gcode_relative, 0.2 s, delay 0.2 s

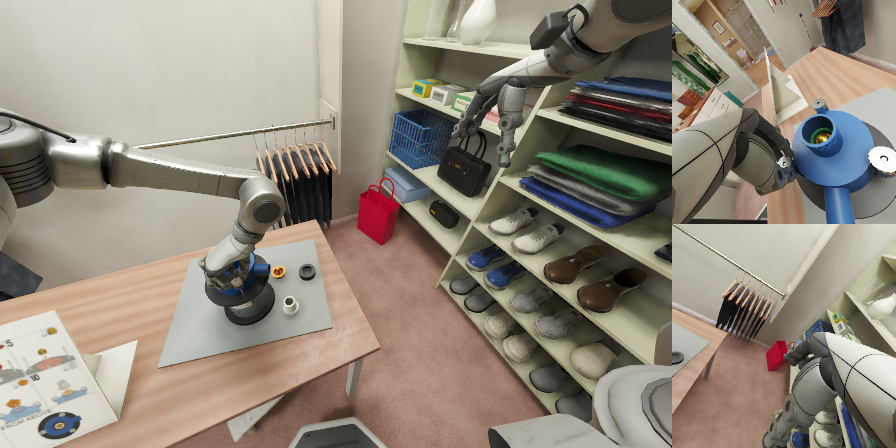R 500 -325 527, 0 0 -100, 100 0 0, 104, tips 9 -10 133, 25 112 135, 7 113 135, -11 113 131. L 480 188 228, 0 0 -100, 37 -93 0, 14, tips 16 -36 134, 26 -64 134, 7 -67 135, -11 -46 60. Base. Camera 140 -13 699, 73 -10 -68, -13 -99 0

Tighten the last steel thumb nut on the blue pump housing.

T2 G91 G1 X0.2 Y0.0 Z0.1 A0.0 B0.0 C-5.5 S0.0
T2 M100 (thumb) -1.0 0.8 1.0
T2 M100 (index) -0.2 -0.9 0.0
